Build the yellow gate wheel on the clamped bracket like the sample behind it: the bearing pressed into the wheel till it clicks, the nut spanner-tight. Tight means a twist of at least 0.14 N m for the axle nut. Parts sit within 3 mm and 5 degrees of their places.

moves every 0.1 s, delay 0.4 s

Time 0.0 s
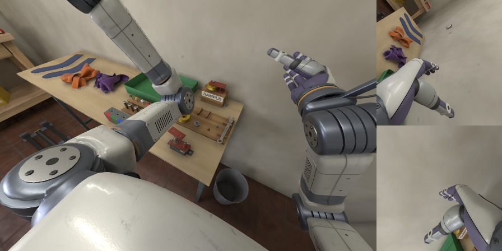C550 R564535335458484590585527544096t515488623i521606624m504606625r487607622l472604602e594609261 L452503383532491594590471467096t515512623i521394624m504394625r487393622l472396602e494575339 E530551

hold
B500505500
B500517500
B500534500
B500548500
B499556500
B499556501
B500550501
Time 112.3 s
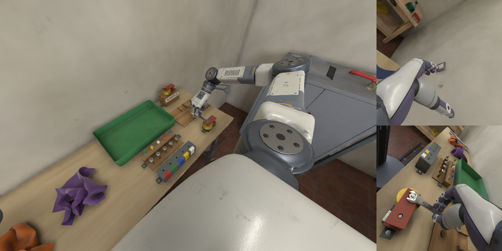C550 R519634380495600495427493432008t515534624i524558625m506557625r490543556l478542551e586556348 L346503215415491552552471580096t515512623i521394624m504394625r487393622l472396602e398575246 E453551

R506500503500509500500
hold
hold
hold
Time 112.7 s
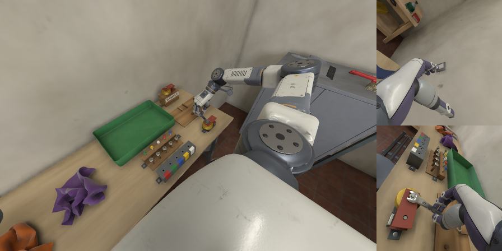C550 R522634383494600496415493448008t515534624i524558625m506557625r490543556l478542551e591556345 L346503215415491552552471580096t515512623i521394624m504394625r487393622l472396602e398575246 E453551

R504500501500506500500
R507500502500512500500
R510499503501515500500
R510499503501515500500
R510500502500516500500
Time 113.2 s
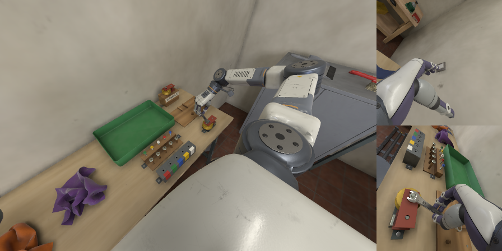C550 R523634383494600496412493453008t515534624i524558625m506557625r490543556l478542551e593556343 L346503215415491552552471580096t515512623i521394624m504394625r487393622l472396602e398575246 E453551

R509500502500515500500
R507500501500509500500
hold
hold
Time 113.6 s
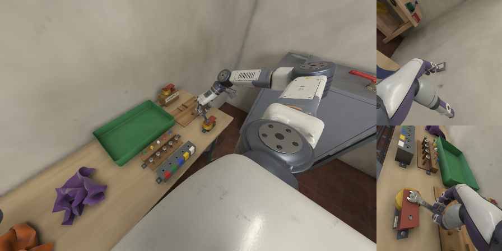C550 R525634384494600498405493469008t515534624i524558625m506557625r490543556l478542551e597555339 L346503215415491552552471580096t515512623i521394624m504394625r487393622l472396602e398575246 E453551

hold
R504500500500506500500
R508500500500512500500
R511500500500515500500e512500484
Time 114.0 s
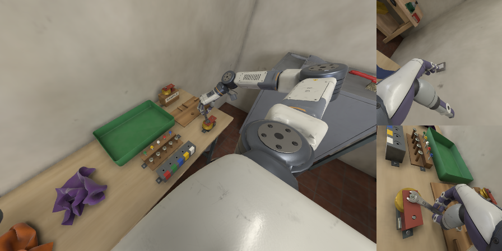C550 R528634385493600499402493482008t515534624i524558625m506557625r490543556l478542551e600555336 L346503215415491552552471580096t515512623i521394624m504394625r487393622l472396602e398575246 E453551

R511500500500516500500e512500484
R511500499500516500500e513499485
R511500499500515500500e511497486
Re507498491
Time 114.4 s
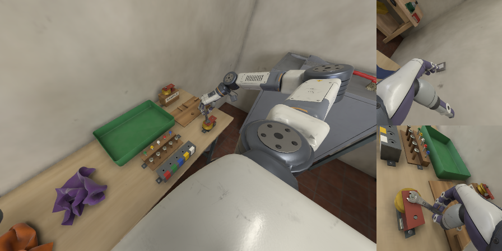C550 R530634385493600499401493492008t515534624i524558625m506557625r490543556l478542551e602554334 L346503215415491552552471580096t515512623i521394624m504394625r487393622l472396602e398575246 E453551

R504500499500504500500
hold
hold
hold
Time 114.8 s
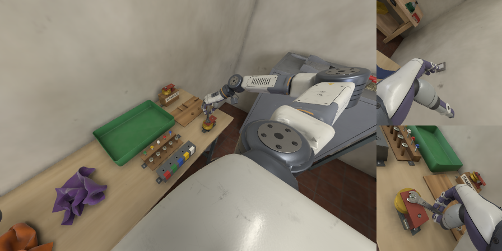C550 R533634385493600501401493512008t515535624i524559625m506558625r490543556l478542551e607554328 L346503215415491552552471580096t515512623i521394624m504394625r487393622l472396602e398575246 E453551

R504500499500504500500
R507500499500508500500
R509500498500510500500t502514495m499488494
R509500497500510500500
R506500498500507500500
